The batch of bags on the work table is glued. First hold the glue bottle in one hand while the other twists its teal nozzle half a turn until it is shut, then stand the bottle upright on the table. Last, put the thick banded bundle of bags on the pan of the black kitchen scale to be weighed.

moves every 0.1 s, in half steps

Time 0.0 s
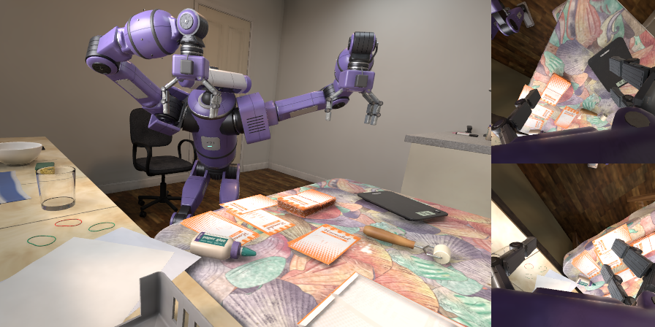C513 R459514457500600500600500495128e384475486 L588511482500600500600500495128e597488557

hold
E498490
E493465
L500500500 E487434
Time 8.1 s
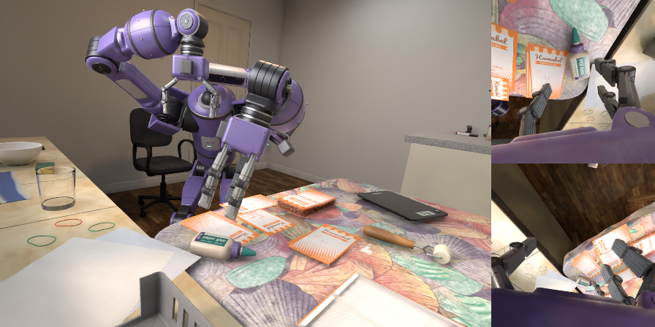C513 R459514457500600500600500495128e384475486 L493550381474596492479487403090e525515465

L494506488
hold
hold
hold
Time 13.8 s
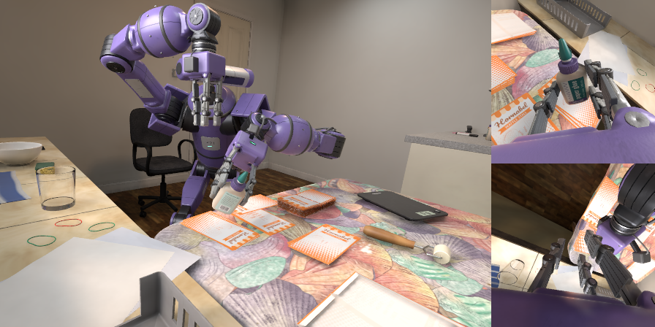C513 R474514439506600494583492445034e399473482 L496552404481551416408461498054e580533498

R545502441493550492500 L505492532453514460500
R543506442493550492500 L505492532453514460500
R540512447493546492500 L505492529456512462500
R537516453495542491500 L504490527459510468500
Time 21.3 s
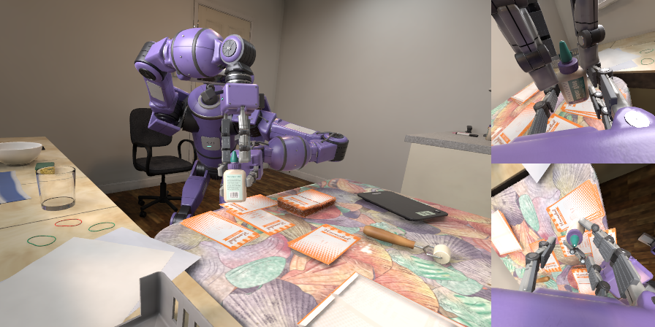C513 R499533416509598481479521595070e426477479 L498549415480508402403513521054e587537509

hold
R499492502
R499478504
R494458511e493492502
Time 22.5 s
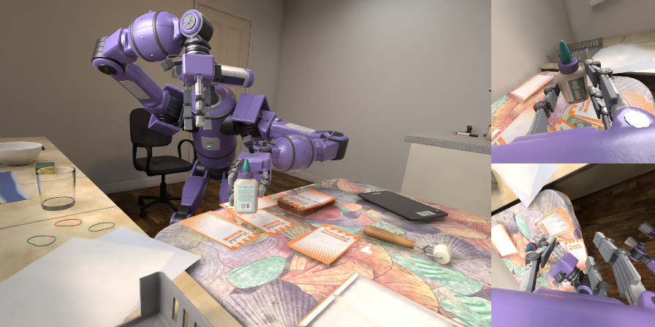C513 R468516436510597479479522595070e390475483 L506551401485515402402507516054e586536507

R434496542 L555510406514490508500e486486476
R455498528 L554516410514490508500e483498476
R480500512 L546524424512492507500e482508478
L532532447508494503500e485514483
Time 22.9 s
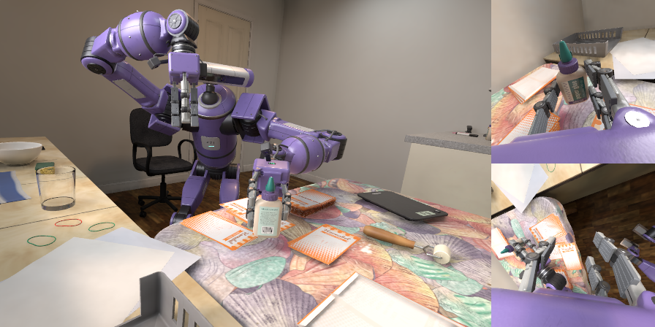C513 R460515441510597480479522595070e379475488 L517555382490523403401501510054e583535502

L517542472e491522493
L505540491e494522498
L501532498
L500520500
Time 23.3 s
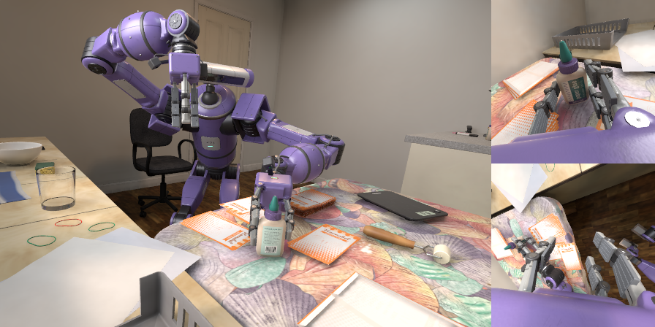C513 R460516441509598481479521595070e380475488 L518563380491524403400501509054e581539501

hold
hold
L500504500502500501540
L500504500502500501540
L500504500501500498540
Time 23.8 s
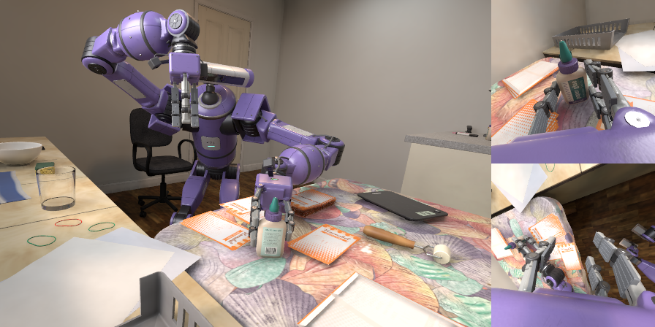C513 R460516441509598481479521595070e380475488 L518563380491524403400500509056e581540501

L500502500501502498540
L499498502500502500540
L500500500500500500528
hold
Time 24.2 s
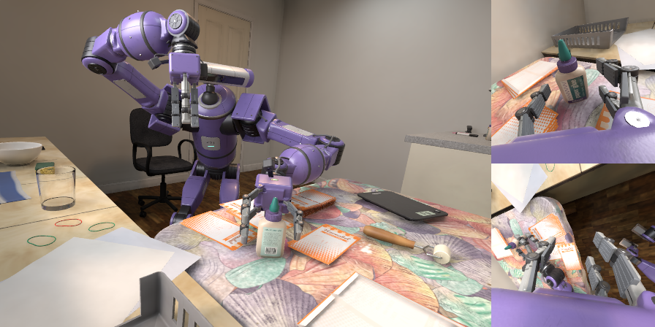C513 R460516441509598481479521595070e380475488 L518563380490524403401500510094e581540501

L500500500
hold
hold
hold
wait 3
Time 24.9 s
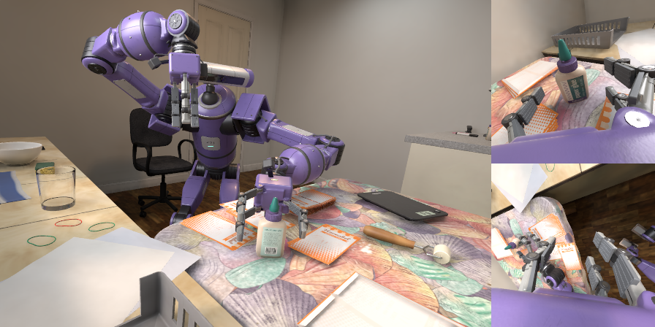C513 R460516441509598481479521595070e380475488 L518563380491524403400500510115e581540501

L500496510
L502492530
L506482551
L507470565
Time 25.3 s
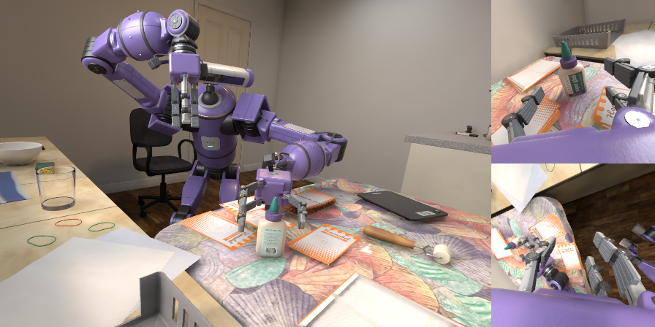C513 R460516441509598481479521595070e380475488 L519560388491524403400500510115e584537505

L508452573502498504500
L511432576505494507500
L518436571513488518500
L525464558524478534500
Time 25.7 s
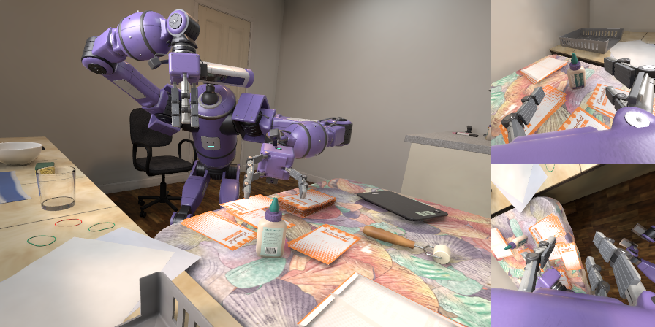C513 R460515441509598481479521595070e380475488 L522548404494530405401489502115e591523514

L528488548532470543500
L529498541535468546500
L529500541534468547500
L530500542534466547500
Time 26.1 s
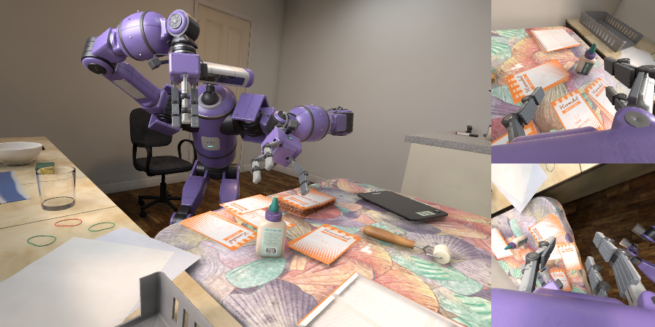C513 R460516441509598481479521595070e380475488 L529548414502553415414458472115e593514519

L530500542535466546500
L529500541535468546500
L529500541533468545500
L529498541533466545500
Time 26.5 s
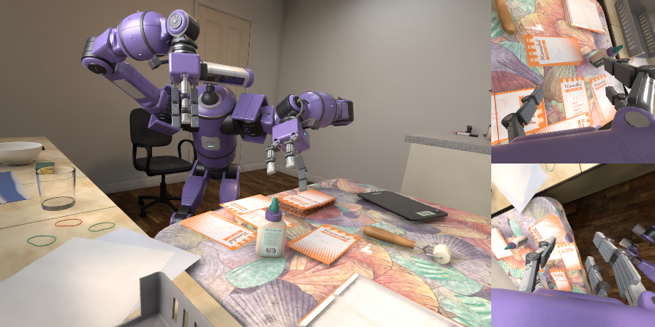C513 R460516441509598481479521595070e380475488 L535548424499573432443444440115e594505525

L529498541533462542500
L529500541534456535500
L529502541535454530500
L530502542536452526500
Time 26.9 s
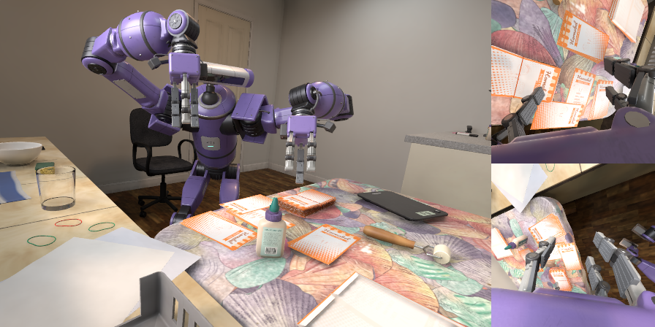C513 R460516441509598481479521595070e380475488 L542547433497588452483452414115e595500529

L530504542534448522500
L529508541533446516500
L527514540533446513500
L527518540532444511500
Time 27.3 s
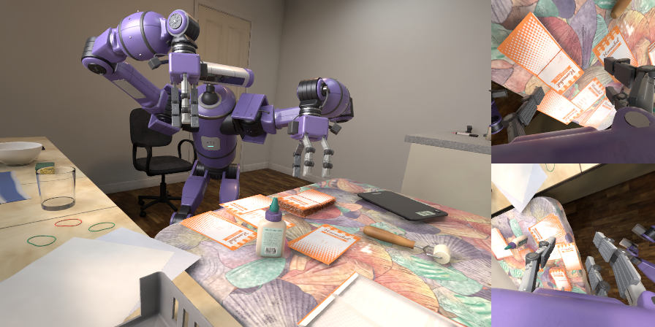C513 R460516441509598481479521595070e380475488 L548549442500597475527476407115e594502527

L527518537532446508500
L524518534529450505500
L520518529526458503500
L517514524522466502500
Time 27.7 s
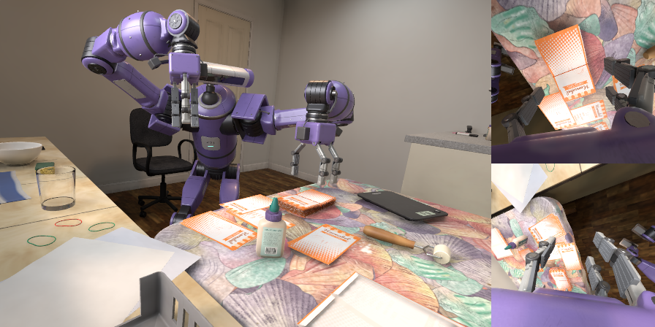C513 R460516441509598481479521595070e380475488 L553553449501600496560496420115e594505524

L510508516513478503500
L505504507
hold
L500500500501500498500
